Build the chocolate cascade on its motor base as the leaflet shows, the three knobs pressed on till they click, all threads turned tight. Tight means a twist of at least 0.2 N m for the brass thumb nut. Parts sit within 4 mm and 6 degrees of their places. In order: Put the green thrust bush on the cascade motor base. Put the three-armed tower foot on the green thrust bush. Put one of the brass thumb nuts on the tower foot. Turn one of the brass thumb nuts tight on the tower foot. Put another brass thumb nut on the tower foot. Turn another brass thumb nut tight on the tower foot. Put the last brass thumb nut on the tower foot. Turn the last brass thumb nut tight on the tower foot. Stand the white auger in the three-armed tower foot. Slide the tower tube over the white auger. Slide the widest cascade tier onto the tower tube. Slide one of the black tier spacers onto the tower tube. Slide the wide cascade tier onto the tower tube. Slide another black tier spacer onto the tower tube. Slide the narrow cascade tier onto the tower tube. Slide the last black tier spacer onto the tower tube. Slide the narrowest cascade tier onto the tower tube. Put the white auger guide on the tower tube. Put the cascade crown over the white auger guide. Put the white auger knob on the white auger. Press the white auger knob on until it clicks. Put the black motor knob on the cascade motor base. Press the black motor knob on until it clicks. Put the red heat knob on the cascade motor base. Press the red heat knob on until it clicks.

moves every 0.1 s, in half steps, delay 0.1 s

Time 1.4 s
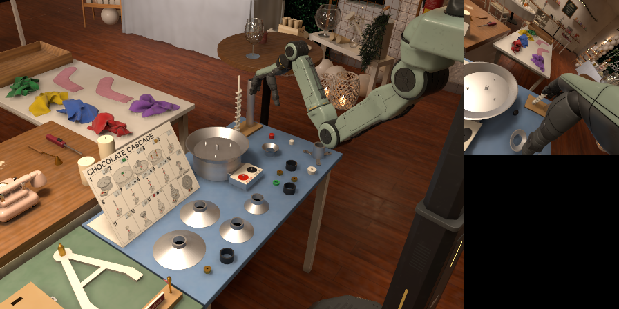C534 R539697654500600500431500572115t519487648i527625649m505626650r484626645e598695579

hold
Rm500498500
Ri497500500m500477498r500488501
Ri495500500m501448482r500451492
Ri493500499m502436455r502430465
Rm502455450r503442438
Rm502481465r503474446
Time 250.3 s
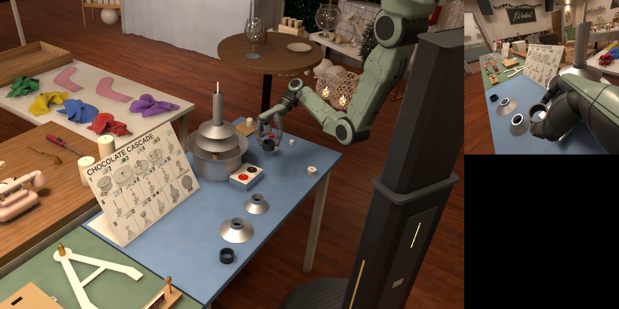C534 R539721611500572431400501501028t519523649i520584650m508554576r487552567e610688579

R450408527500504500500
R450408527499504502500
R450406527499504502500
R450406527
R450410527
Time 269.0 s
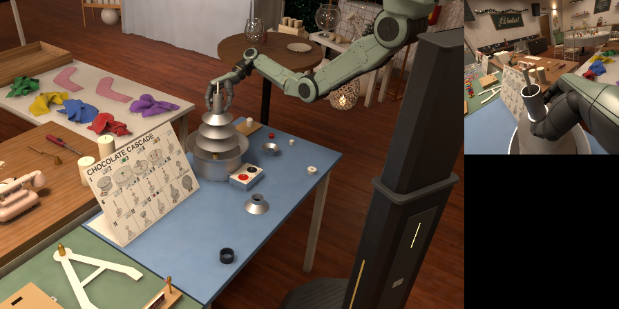C534 R490703636493571430401500511027t519523648i520586650m508554576r487552568e579665609

Rt501512498i501488498
Rt501500500i500499500
Rt500499500i500501500
hold
Rt500500499i500501500
Rt500499500i500501500
Rt500496500i500505500m500500501r500500501
Rt500493500i500509500m500499506r500498505
Rt500491500i500511500m500500507r500497508
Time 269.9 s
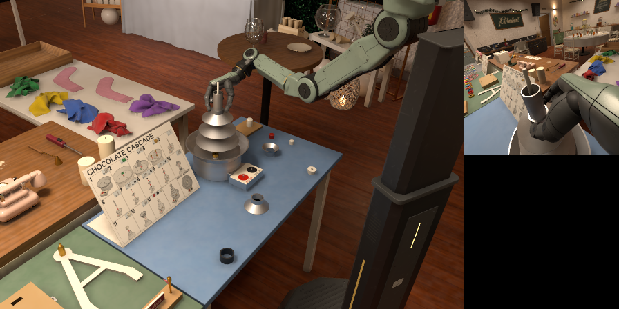C534 R490703636493572430401500511033t519520648i519589650m508554576r487552568e579665609

Rt500490500i500511500m500500507r500497508
Ri500508500m500500507r500499506
Rm500499506
Rr500500502
Rm500500502
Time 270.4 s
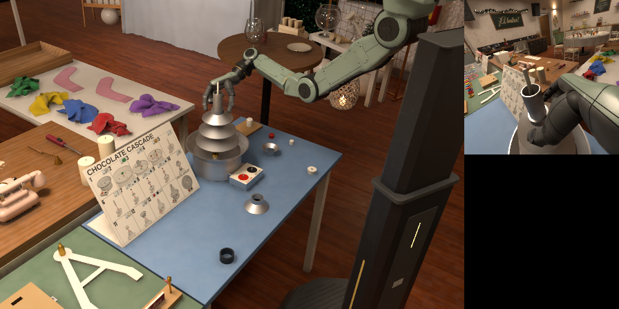C534 R490703636493572430401501511052t519508648i519604650m508552589r487549579e579665609

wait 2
R501496506
R502486516
R503476524
R503474524
R505472525
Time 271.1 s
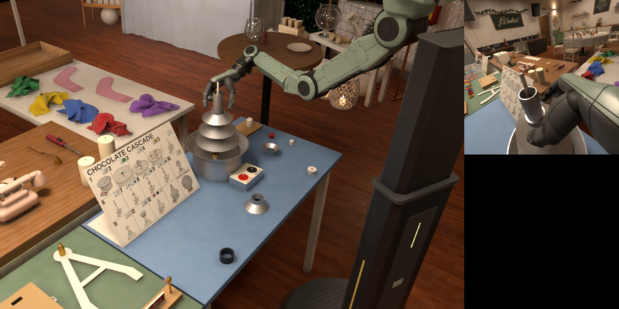C534 R491699640492571430401500511052t519507648i519604650m508553589r487548579e578662613

R507472529
R519470530
R538470526500502500500
R562478516500504500500
R582494498500506500500
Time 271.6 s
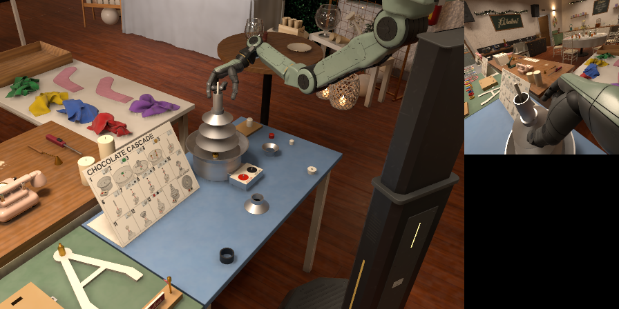C534 R497691647492572431401500512052t519507648i519604650m508553589r487548579e582662615

R587510472500506500500
R578526446498504499500
R560540427
R538548412
R519552404
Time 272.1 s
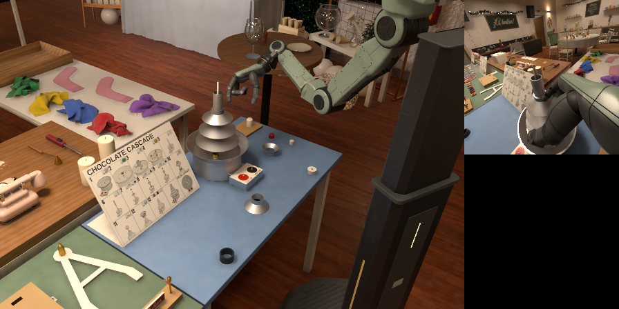C534 R516696638488572432401500517052t519507648i519604650m508553589r487548579e595676603

R506552402
R498550400
R493548401500498500500
R487546402
R484546402499498502500
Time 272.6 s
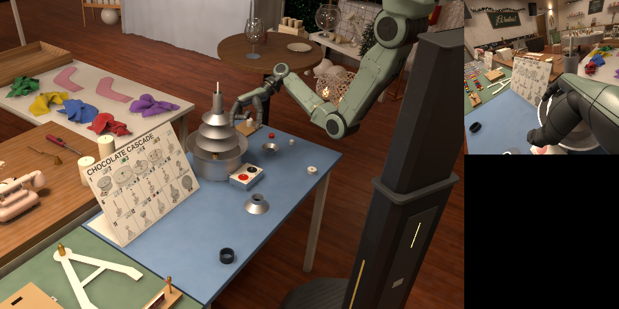C534 R517711608490572432401501516052t519507648i519604650m508553589r487548579e605688577

R484546402499498502500
R483544401500498500500
R482542403500498500500
R483542401499498502500
R481540400499498502500
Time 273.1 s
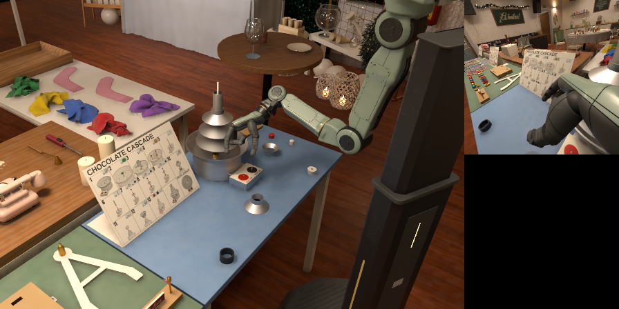C534 R512723581491572432401501513052t519507648i519604650m508553589r487548579e613691562

R482536398
R484534399
R485534398499500502500
R486534396
R488532397499500502500
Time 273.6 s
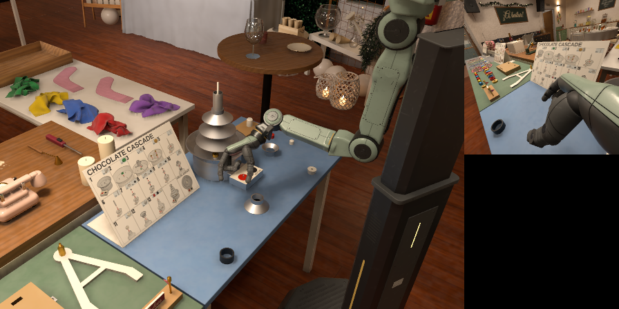C534 R508732555492572431401501512052t519507648i519604650m508553589r487548579e620692556

R489532398
R491536397500500500500
R491542400
R493548403499500502500
R494554413
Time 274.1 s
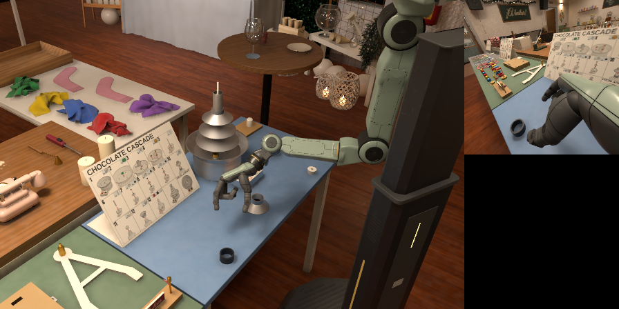C534 R505743527493573432401501511052t519507648i519604650m508553589r487548579e624692555

R495562426
R496558446
R495548468
R496530485
hold
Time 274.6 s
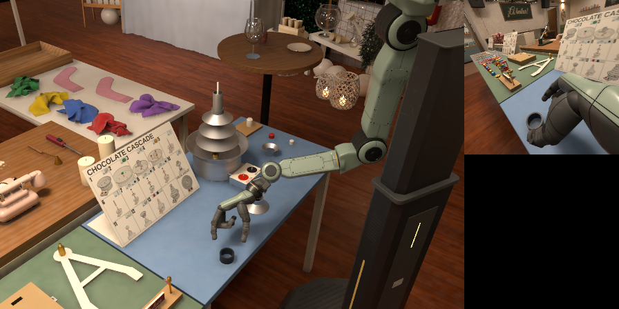C534 R504758509493572431401501511052t519507648i519604650m508553589r487548579e620692555

hold
R500500500
hold
R499508497t500505500i500497500
R498520492t500506500i500495500
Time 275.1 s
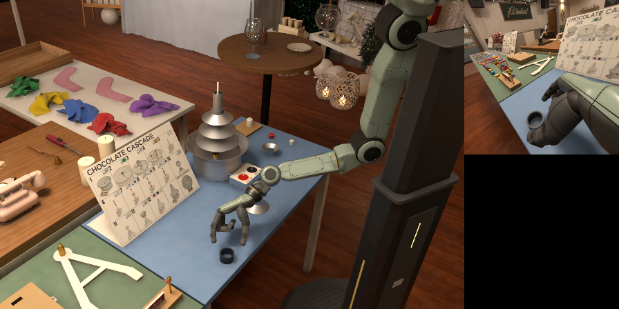C534 R504760508493572431401500511051t519508648i519604650m508553589r487548579e619692555

R497530486t500506500i500495500
R496538485t500505500i500495500
R496538485t500505500i500495500
R499532487t500504500i500495500
R500520493t500504500i500495500
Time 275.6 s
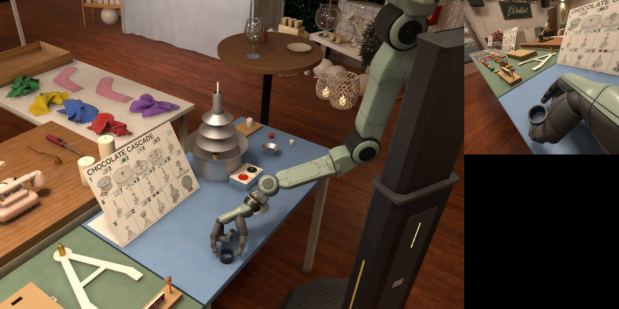C534 R503768505493572431401501511039t519516648i519596650m508553589r487548579e615692554

Rt500504500i500495500
Rt500504500i500495500
R500500500t500503500i500495500
Rt500503500i500495500
Rt500503500i500495500
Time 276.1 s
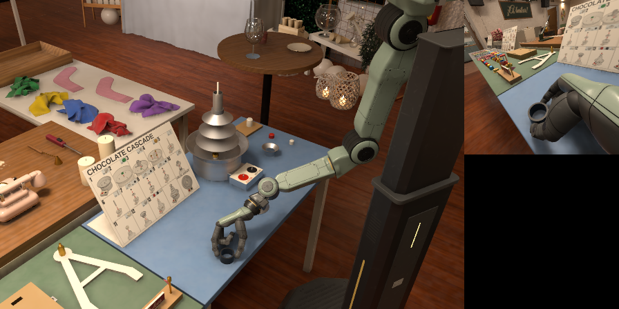C534 R503770504493572431401500511029t519522648i520588650m508553589r487548579e613692554

Rt501499500i500499500
Rt501505500i501495499m500500499
Rt501511499i501489498m500500496r500500497
Rt501516497i502485497
Rm500500496r500500496
Rt501516497i502484497m500500496r500500497
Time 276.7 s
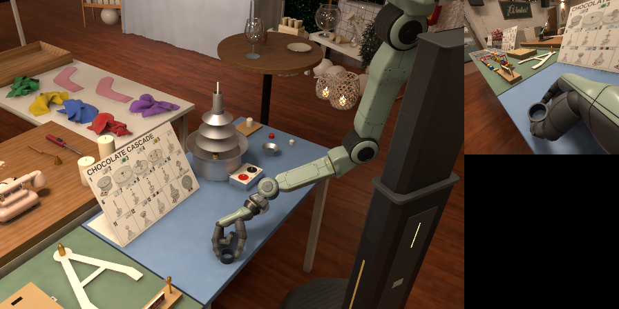C534 R503770504493572431401500511027t520524648i520586650m508553586r487548577e613692554

Rm500500496r500500497
R500492500m500500496r500500497
R499480504m500500496r500501497
R498470518
R495460535t500516497m500500497r500501497
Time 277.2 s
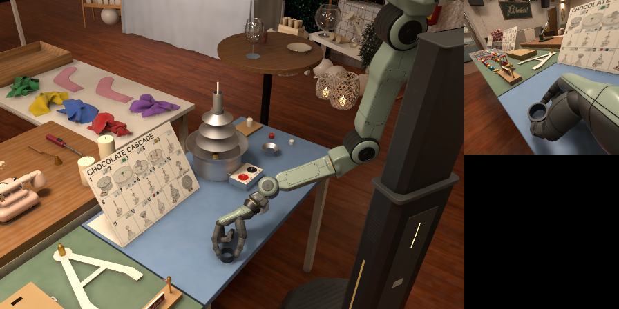C534 R503767505493572431401500511027t520524648i520586650m508553579r487549572e615692554

R492448555
R490438568m500501498r500501497
R489432577
R488428579
R488428579500500500500r500501499
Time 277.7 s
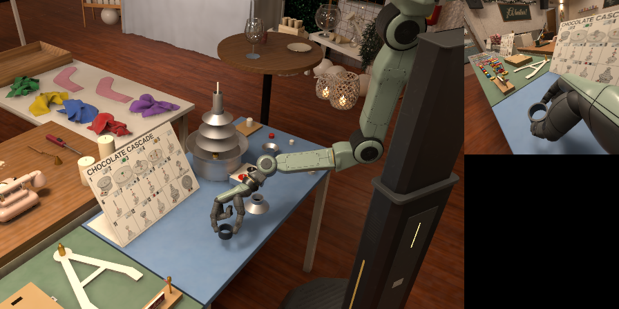C534 R501753520492572431401500511027t519524648i520586650m508554576r487550568e618692555

R485428579
R485428579
R486426578
R486424578
R485424575
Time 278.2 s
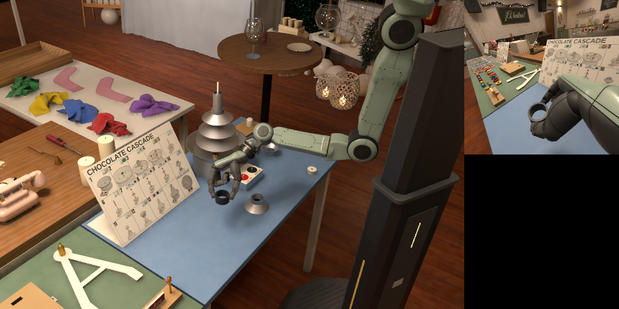C534 R497731544492572431401500512027t519524648i520586650m508554576r487551567e614692558

R485422575
R484422574
R484422574
R484420574
R484420574
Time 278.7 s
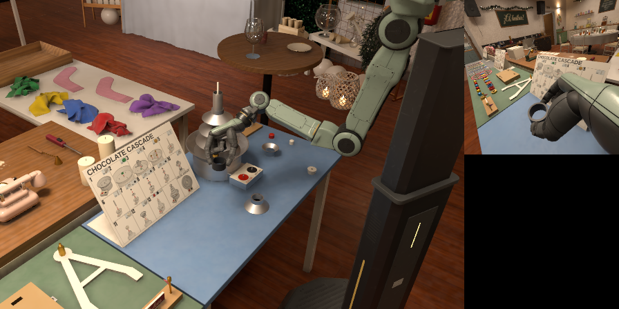C534 R493710564492572431401500512027t519524648i520586650m508554576r487551567e602689566

R486420573
R488420574
R488422574
R489426577
R492428579
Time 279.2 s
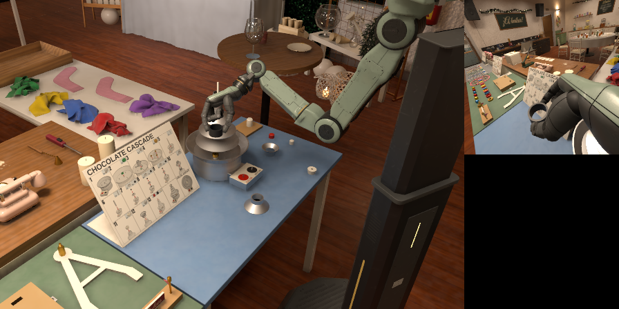C534 R490691582492572431401500512027t519524648i520586650m508554576r487551567e591685577

R494432583
R497436585
R500440589
R503444592
R505452595500500500500
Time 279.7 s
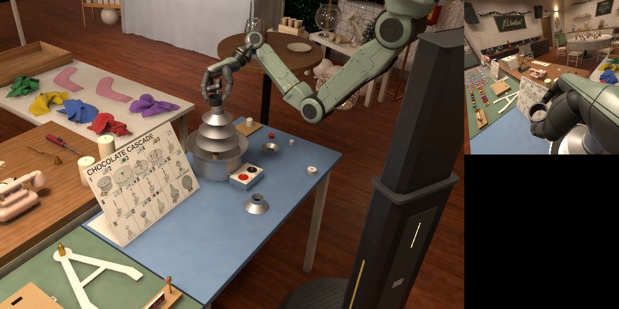C534 R489672606492572431401500511027t519524648i520586650m508554576r487551567e580674594

R507458597
R509468593
R509482583
R507498561
R505516535
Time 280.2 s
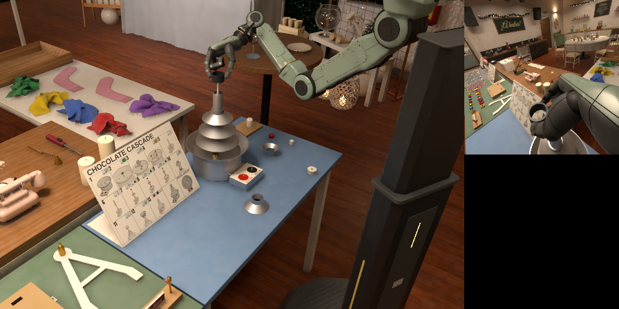C534 R491662633492571430401500511027t519524648i520586650m508554576r487551567e575660613

R503534514
R499550502
R498554499
R500548500
R500532500
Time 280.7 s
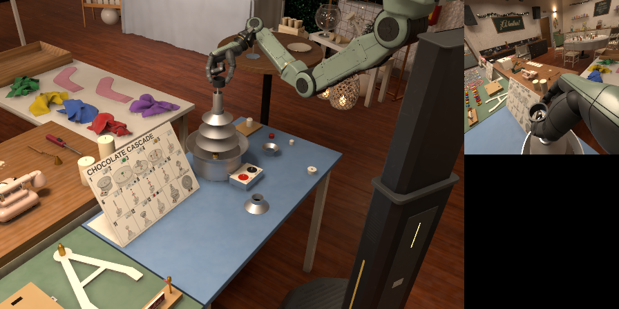C534 R491673636492572431401500511027t519524648i520586650m508554576r487551567e577662612

hold
hold
R500498500
hold
R499502502
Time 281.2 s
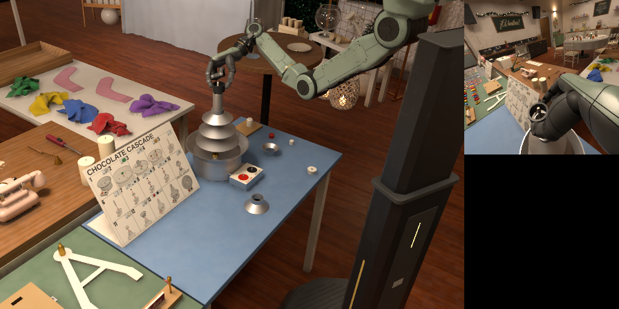C534 R491676636492572431401500511027t519524648i520586650m508554576r487551567e578663611

R497506501498500499500
R497510501
R497510501
R497510501
R499510502
